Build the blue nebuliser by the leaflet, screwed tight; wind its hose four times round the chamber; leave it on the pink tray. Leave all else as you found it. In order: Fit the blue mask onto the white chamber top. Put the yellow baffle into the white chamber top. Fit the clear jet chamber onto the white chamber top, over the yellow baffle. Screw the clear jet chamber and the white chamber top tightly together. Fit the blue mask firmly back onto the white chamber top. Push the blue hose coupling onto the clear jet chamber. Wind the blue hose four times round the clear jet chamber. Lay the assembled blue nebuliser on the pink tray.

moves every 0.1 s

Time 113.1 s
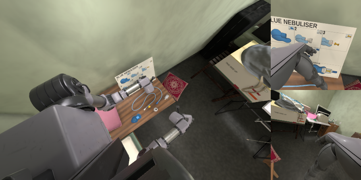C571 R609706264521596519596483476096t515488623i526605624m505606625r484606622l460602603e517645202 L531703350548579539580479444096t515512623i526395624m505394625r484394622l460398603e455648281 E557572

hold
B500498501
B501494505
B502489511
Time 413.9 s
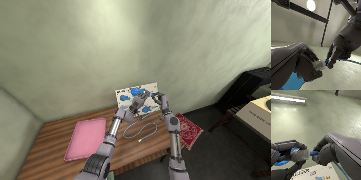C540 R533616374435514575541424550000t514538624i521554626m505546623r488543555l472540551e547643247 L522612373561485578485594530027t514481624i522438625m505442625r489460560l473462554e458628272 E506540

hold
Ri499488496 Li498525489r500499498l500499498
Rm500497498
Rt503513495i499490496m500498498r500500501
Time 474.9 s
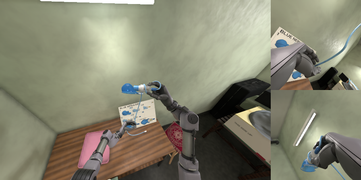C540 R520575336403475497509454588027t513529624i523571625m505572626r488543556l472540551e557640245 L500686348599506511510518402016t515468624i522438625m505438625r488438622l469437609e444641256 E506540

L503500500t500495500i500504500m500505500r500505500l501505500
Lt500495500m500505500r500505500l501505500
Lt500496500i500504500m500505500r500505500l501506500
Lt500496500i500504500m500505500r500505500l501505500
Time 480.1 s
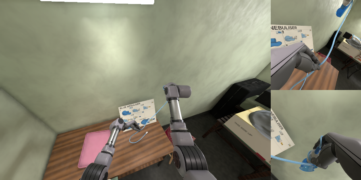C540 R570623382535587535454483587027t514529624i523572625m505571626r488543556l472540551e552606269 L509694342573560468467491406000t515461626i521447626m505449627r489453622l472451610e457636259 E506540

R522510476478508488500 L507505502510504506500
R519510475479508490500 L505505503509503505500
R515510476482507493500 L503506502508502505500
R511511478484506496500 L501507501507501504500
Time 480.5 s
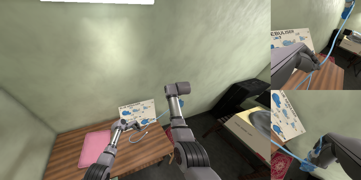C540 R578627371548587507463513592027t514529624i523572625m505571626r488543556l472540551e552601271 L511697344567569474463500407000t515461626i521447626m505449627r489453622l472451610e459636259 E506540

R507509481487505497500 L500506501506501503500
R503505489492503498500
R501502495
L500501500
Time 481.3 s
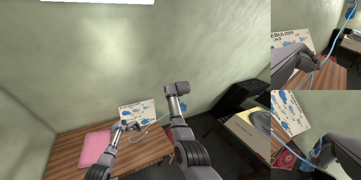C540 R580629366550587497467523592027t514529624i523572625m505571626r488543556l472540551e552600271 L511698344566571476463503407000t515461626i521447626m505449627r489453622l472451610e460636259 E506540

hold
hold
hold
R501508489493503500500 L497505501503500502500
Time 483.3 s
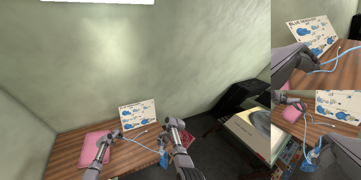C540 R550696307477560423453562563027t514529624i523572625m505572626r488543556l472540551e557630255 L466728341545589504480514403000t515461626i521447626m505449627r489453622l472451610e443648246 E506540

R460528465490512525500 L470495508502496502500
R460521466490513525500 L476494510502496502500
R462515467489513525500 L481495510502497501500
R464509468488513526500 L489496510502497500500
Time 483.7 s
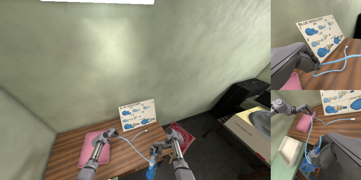C540 R533703293447535423443554563027t513529624i523571625m505572626r488543556l472540551e558641244 L456726345543590508485516403000t515461626i521447626m505449627r489453622l472451610e438648247 E506540

R467503471489514526500 L495497509501498499500
R472496474489514525500 L502499505499499498500
R477489476489513525500 L506501502498500497500
R483481480489513526500 L512502496498501495500
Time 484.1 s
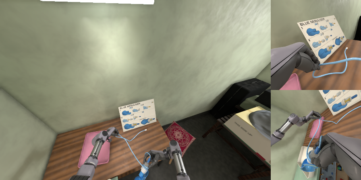C540 R521700283427501431438542566027t513529624i523571625m505572626r488543556l472540551e560650231 L457725347546589508486516402000t515461626i521447626m505449627r489453622l472451610e438645251 E506540

R489474481490513527500 L517501491497501493500
R499465486492513527500 L523499484496502491500
R509457491495512527500 L529494482495503488500
R521451501499511524500 L538488485496503486500
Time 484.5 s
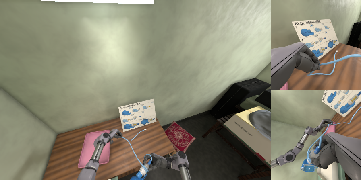C540 R522684278423467445437526573027t513529624i523571625m505572626r488543556l472540551e564656216 L468724340558582501485512402000t515461626i521447626m505449627r489453622l472451610e440648247 E506540

R528449509502510520500 L544483491497503485500
R532447516506510515500 L548480498497502485500
R531447520508509513500 L548477503497502485500
R528445523510509512500 L545474504497502485500
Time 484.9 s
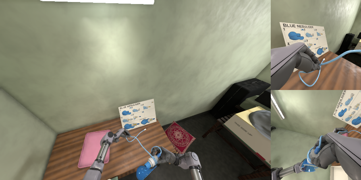C540 R534662285424456452444506582027t513529624i523571625m505572626r488543556l472540551e574656211 L488715339574568496485511402000t515461626i521447626m505449627r489453622l472451610e445649245 E506540

R522446525511509511500 L540473504498502485500
R515444526512510511500 L533473502497501485500
R510444529512511511500 L529472502495500485500
R503446533513513511500 L524472502494500485500
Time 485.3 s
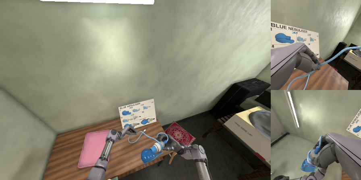C540 R540639296424454455457484589027t513529624i523571625m505572626r488543556l472540551e579653215 L502703340586551492486509401000t515461626i521447626m505449627r489453622l472451610e450647247 E506540

R497450536513514510500 L519475502494499485500
R489453540513516510500 L513478502492498486500
R483459542512518508500 L508483501491498487500
R478467541511519505500 L504487501490498488500
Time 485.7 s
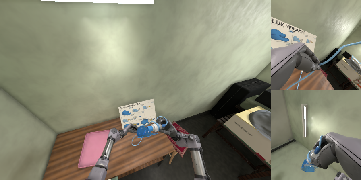C540 R535621312420452464481463591027t513529624i523571625m505572626r488543556l472540551e574650226 L508694341594532490489500401000t515461626i521447626m505449627r489453622l472451610e451647247 E506540

R477474538510518503500 L501491501491498490500
R478482533508516501500 L500494500492498492500
R481487527507514499500 L499497499493498493500
R488494515504509499500 L499498499
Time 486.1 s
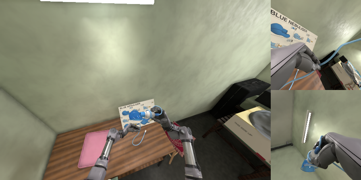C540 R527614325414455475500452588027t513529624i523571625m505572626r488543556l472540551e566647235 L508691341597520490491490401000t515461626i521447626m505449627r489453622l472451610e450647247 E506540

R495498506 L500500499498500498500
hold
L500500500500500500500
hold
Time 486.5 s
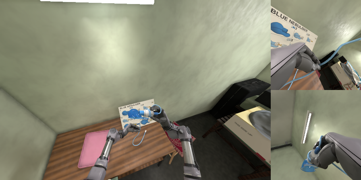C540 R526614326414455477501452588027t513529624i523571625m505572626r488543556l472540551e565646236 L508691341598520489491490401000t515461626i521447626m505449627r489453622l472451610e450647247 E506540

L500500500
hold
hold
hold
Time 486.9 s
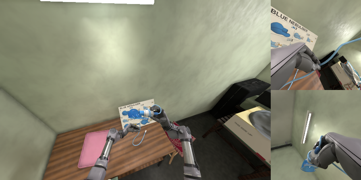C540 R526614326414455477501452588027t513529624i523571625m505572626r488543556l472540551e565646236 L508691341597520489491490401000t515461626i521447626m505449627r489453622l472451610e450647247 E506540

hold
hold
hold
hold
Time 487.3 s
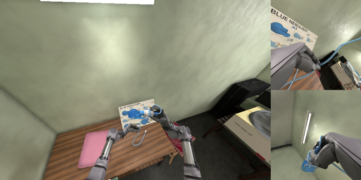C540 R526614326414455477501452588027t513529624i523571625m505572626r488543556l472540551e565646236 L508691341597520489491490401000t515461626i521447626m505449627r489453622l472451610e450647247 E506540

R500499500
hold
hold
hold
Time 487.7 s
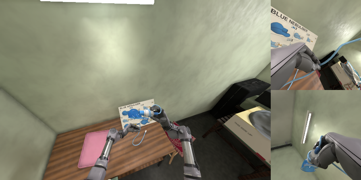C540 R526614326414455477501452588027t513529624i523571625m505572626r488543556l472540551e565646236 L508691341597520489491490401000t515461626i521447626m505449627r489453622l472451610e450647247 E506540

R492496511503506498500 L500500500497500498500
R483493523506513496500 L499499500493499495500
R476490533509517493500 L499498500491499493500
R475492536509520490500 L500498498490499492500
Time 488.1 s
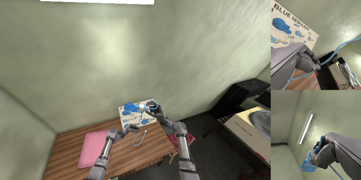C540 R519612336408463489513444582027t513529624i523571625m505572626r488543556l472540551e561643241 L508690340599511489491481402000t515461626i521447626m505449627r489453622l472451610e450647248 E506540

R476493537510522487500 L503498498490500492500
R479496536510522484500 L504497498490500493500
R482498535511521482500 L505496498491501494500
R486501533511520481500 L506496498492501495500
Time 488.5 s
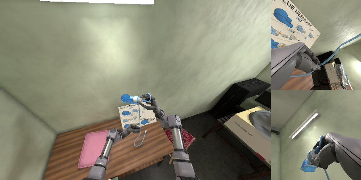C540 R511611351402485513520429567027t513529624i523571625m505572626r488543556l472540551e556637249 L509688340599500488488469406000t514461626i521447626m505449627r489453622l472451610e450646248 E506540

R491504530510519480500 L506497498492501496500
R494505528510519479500 L505497498493502496500
R497508525509517479500 L503498498494502498500
R498510524510516478500 L501499498494502500500
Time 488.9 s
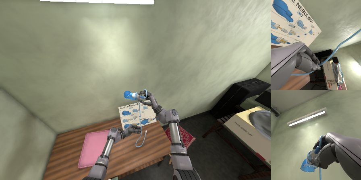C540 R509615364408510537512415552027t513529624i523571625m505572626r488543556l472540551e554632254 L511687339599495486485460409000t514461626i521447626m505449627r489453622l472451610e451646249 E506540

R501512522509514476500 L501501498495503501500
R504514520509513475500 L500502499495503502500
R507516518508512475500 L497503500496503504500
R509518516508510475500 L496504500497503505500
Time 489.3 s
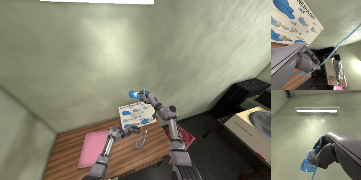C540 R511622372424533555490409541027t513529624i523571625m505571626r488543556l472540551e552628257 L511688338598497482483454413000t514461626i521447626m505449627r489453622l472451610e451645250 E506540

R511520514507509473500 L495506501498503506500
R513521513506508472500 L495506502499503508500
R515521510504506472500 L495506501500504509500
R518521507502504471500 L496506501501505510500
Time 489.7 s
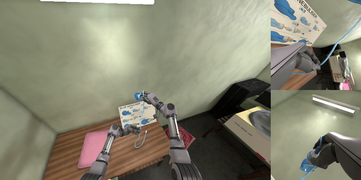C540 R518632377447555565458417536027t514529624i523571625m505571626r488543556l472540551e552626258 L508691338597508477484451414000t514461626i521447626m505449627r489453622l472451610e451643252 E506540

R520518506501502471500 L497504503503505511500
R522516504500501471500 L500501504505506512500
R526512503498501471500 L504497506507507512500
R529507501496501471500 L508493508508509512500
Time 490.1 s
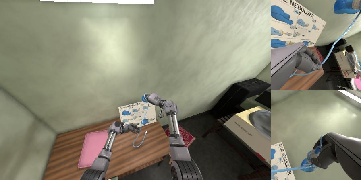C540 R529639379474572565429440538027t514529624i523571625m505571626r488543556l472540551e551623260 L509691340592526470484455412000t514461626i521447626m505449627r489453622l472451610e454641255 E506540

R533498501493502472500 L513486510511510511500
R536492500491503472500 L516480511513511510500
R537486498490504475500 L519476512514511509500
R535484496490505479500 L518475512514511508500
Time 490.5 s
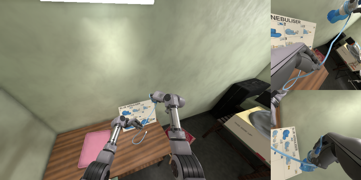C540 R544636378505583555415474546027t514529624i523572625m505572626r488543556l472540551e551617264 L515684344582544463476468408000t514461626i521447626m505449627r489453622l472451610e459634261 E506540

R531483496490506483500 L516477510513510507500
R525486496491506487500 L512480508512508506500
R514491497494504492500 L507488505507505503500
R505497498
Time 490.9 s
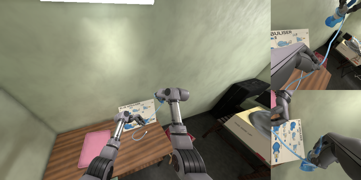C540 R553631376522586546416493553027t514529624i523572625m505572626r488543556l472540551e551610267 L519678347575554462468479408000t515461626i521447626m505449627r489453622l472451610e463629264 E506540

L500500500500500500500
hold
hold
hold
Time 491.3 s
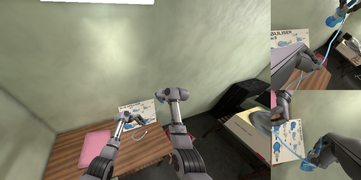C540 R553631376522586546416493553027t514529624i523572625m505572626r488543556l472540551e551610267 L519677347575554462469479407000t515461626i521447626m505449627r489453622l472451610e463629264 E506540

hold
hold
R499501501
hold
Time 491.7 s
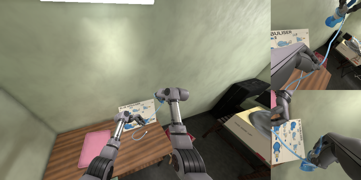C540 R553631376522586546416493553027t514529624i523572625m505572626r488543556l472540551e551610267 L519678347575554462469479407000t514461626i521447626m505449627r489453622l472451610e463629264 E506540

hold
hold
R510495496495503496500 L503492503505504502500
R520492491490507492500 L507485506511508505500
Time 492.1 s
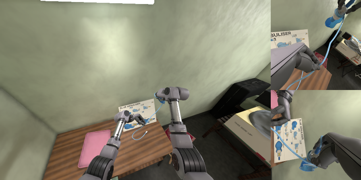C540 R556631375526587541417498556027t514529624i523572625m505572626r488543556l472540551e551609268 L519676348573557462466482408000t515461626i521447626m505449627r489453622l472451610e464629265 E506540

R526492485485512490500 L509481508515511507500
R524498480481515490500 L507486506516512508500
R520506475478517492500 L503493504516512507500
R516510472477518495500 L501499504516512507500
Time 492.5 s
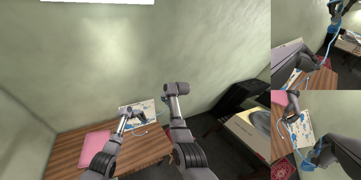C540 R566631365541590510431524569027t514529624i523572625m505572626r488543556l472540551e550602270 L521672350560572466452498412000t515461626i521447626m505449627r489453622l472451610e466624267 E506540

R511519468477519498500 L498507502514510506500
R505526466477520500500 L495514501512507505500
R497534465477519503500 L490524498510504504500
R491540464478519505500 L487531496508501504500
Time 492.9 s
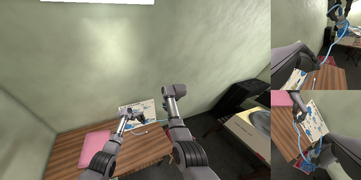C540 R566642350537588471450545574027t514529624i523572625m505572626r488543556l472540551e550600271 L518679351552581473444509418000t515461626i521447626m505449627r489453622l472451610e466624267 E506540

R487545465480518507500 L485537494505498503500
R483548465482516508500 L483540493503497503500
R480549467484514510500 L481542492502495502500
R477548470486512511500 L480541491501494502500
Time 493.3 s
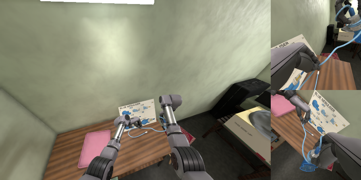C540 R558662335517581444460558571027t514529624i523572625m505572626r488543556l472540551e550608268 L511695348550584479448510415000t515461626i521447626m505449627r489453622l472451610e463629264 E506540

R475547470487512511500 L478541489500493502500
R473547470488512512500 L477539489500492501500
R471545470489512514500 L475538489500491501500
R470545468489512517500 L474537488500491501500
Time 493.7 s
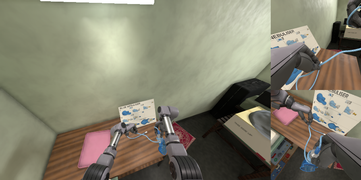C540 R546681322492571430460562567027t513529624i523572625m505572626r488543556l472540551e549618263 L501712343551585485458509410000t515461626i521447626m505449627r489453622l472451610e459636259 E506540

R469538470489513519500 L478531489500491500500
R470533470488514520500 L480526491500491499500
R472524473489515522500 L483519492499492498500
R475517476489515524500 L487513493499493496500
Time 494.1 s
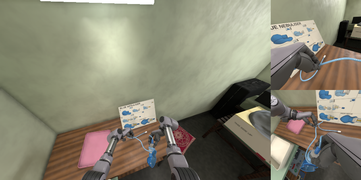C540 R532692310459552425455561566027t513529624i523571625m505572626r488543556l472540551e552630255 L494721340554584490469509405000t515461626i521447626m505449627r489453622l472451610e455642254 E506540

R480507482491514526500 L493505495498494493500
R484498487493513526500 L497498498498494491500
R491487493497513527500 L503487502498495489500
R497478499500511528500 L509480503498497486500
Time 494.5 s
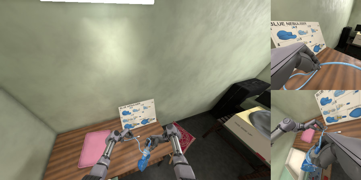C540 R525689305432525431447548570027t513529624i523571625m505572626r488543556l472540551e558638247 L494719339566575492477510403000t515461626i521447626m505449627r489453622l472451610e452645251 E506540

R503467506503510529500 L516469508499498484500
R506458511506508528500 L519464510499499482500
R507453512509508528500 L520462506498500481500
R505452513511507527500 L518464502497500480500
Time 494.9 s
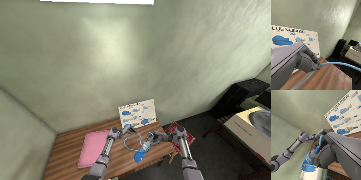C540 R527672309420502440442519579027t513529624i523571625m505572626r488543556l472540551e566640244 L502704342582556492481513403000t515461626i521447626m505449627r489453622l472451610e451645251 E506540

R499452515513508527500 L514466499496501480500
R493454517515509525500 L509470497495501481500
R486456520516511524500 L503472496494502482500
R482458523517513522500 L502475494494502482500
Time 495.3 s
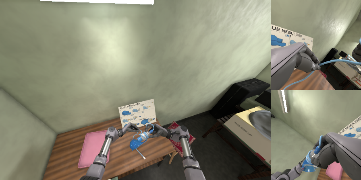C540 R523653317415486449452483586027t513529624i523571625m505572626r488543556l472540551e567640244 L506691341594532487483510402000t515461626i521447626m505449627r489453622l472451610e449645250 E506540

R483462526517515518500 L502476494495502484500
R486465526516515513500 L503477493495503485500
R491469524513514509500 L506478492496504487500
R495475520510512506500 L507481493498504489500
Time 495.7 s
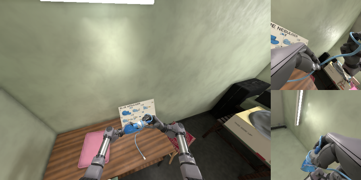C540 R518639327409480463474458587027t513529624i523571625m505572626r488543556l472540551e564637247 L507680338597513481480508402000t515461626i521447626m505449627r489453622l472451610e447646249 E506540

R498486513506508503500 L506488494
hold
R500500500
R500500499500500501500
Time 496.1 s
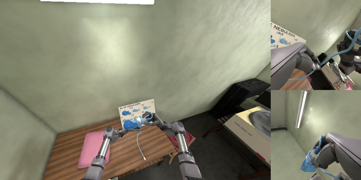C540 R517637330408480467479454586027t513529624i523571625m505572626r488543556l472540551e563637248 L509678336598509480479509403000t515461626i521447626m505449627r489453622l472451610e447647248 E506540

R500500500
hold
hold
hold
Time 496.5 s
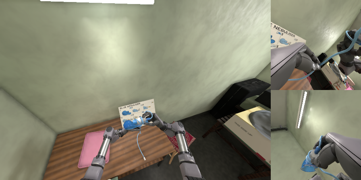C540 R517637330408480467479454586027t513529624i523571625m505572626r488543556l472540551e563636248 L509678336598509480479509403000t515461626i521447626m505449627r489453622l472451610e447647248 E506540

hold
hold
hold
hold
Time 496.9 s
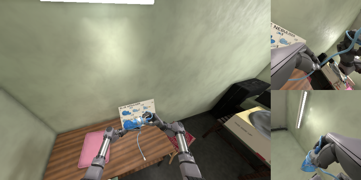C540 R517637330408480467479454586027t513529624i523571625m505572626r488543556l472540551e563636248 L509678336598509480479509403000t515461626i521447626m505449627r489453622l472451610e447647248 E506540

hold
Lt502481493m500508496r500499500
Lt501491496i500501499m500499498r499491501l498492501
Lt501510499i502484501m500489498r498481501l496482501
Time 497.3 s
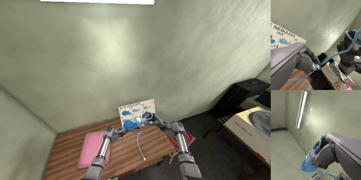C540 R517637330408480467479454586027t513529624i523571625m505572626r488543556l472540551e563636248 L509678336598509480479509403000t515461625i521446626m505447627r489448622l471447610e447647248 E506540

Lt500521499i502480501m500477499r497471501l494473500
Lt500524499i502478499m500480499r498480500l496481499
Lt500515499i501488498m500485499r499489498
Ll499496499
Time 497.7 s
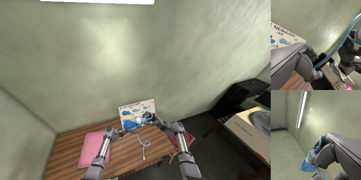C540 R517637330408480467479454586027t513529624i523571625m505572626r488543556l472540551e563636248 L509678336598509480479509403045t515483624i523424625m505424625r487424622l466425610e447647248 E506540

Li500499500m500498500
Lr500499500
Lt500499500
L499500501
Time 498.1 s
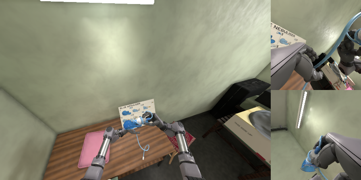C540 R517637330408480467479454586027t513529624i523571625m505572626r488543556l472540551e563636248 L509678336598509480479509403046t515484624i523423625m505423625r487423621l466422609e447647248 E506540

L493499502
R500497500 L486499503
R499486501500502502500 L483499503
R499474501500504504500 L483499504499500500500
